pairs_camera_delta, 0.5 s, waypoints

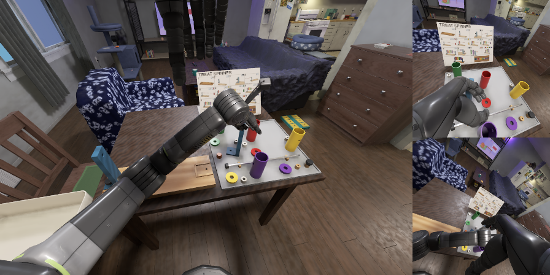R -27 -114 222, 1 74 67, 9 -67 74, 96, tips 15 -12 123, 21 106 124, 4 106 125, -13 107 122, -28 104 102. L 188 -33 553, 68 56 48, 17 52 -83, 23, tips 15 -28 125, 23 -65 125, 6 -66 126, -10 -41 66, -21 -39 59. Base. Head 5 37. Camera 579, -1 -74 -67

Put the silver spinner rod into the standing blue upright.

R: position x=+0 y=+0 z=+0 | L: position x=+3 y=+149 z=+133 rotation rx=-0.2 ry=+0.0 rz=+0.1 grip=-1 thumb thumb_x=+0 thumb_y=-1 thumb_z=+0 index index_x=+0 index_y=+0 index_z=+0 middle middle_x=+0 middle_y=+0 middle_z=+0 ring ring_x=+0 ring_y=+0 ring_z=+0 little little_x=+1 little_y=+0 little_z=-1 | base forward=+0 left=+0 turn_left=+0.0 | head pan=+0.1 tilt=+0.0
